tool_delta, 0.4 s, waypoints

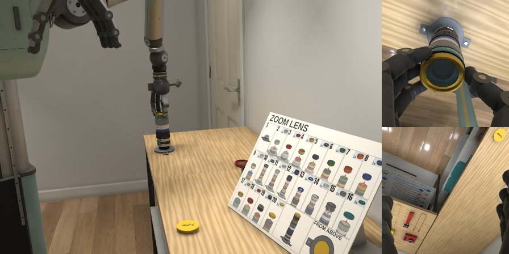R -216 15 751, 0 100 0, 77 0 64, 126, tips 0 -75 145, 23 74 147, 0 74 147, -23 74 147. L -138 344 1652, -1 100 1, 39 2 -92, 47, tips 0 29 144, 23 -24 145, 0 -35 147, -23 -27 146. Base. Camera 1363, -1 24 97, 100 5 0

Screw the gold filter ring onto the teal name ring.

R500501500500500500500 L500503510499500500485t500481494i500505499m500516497r500510498 B500500500
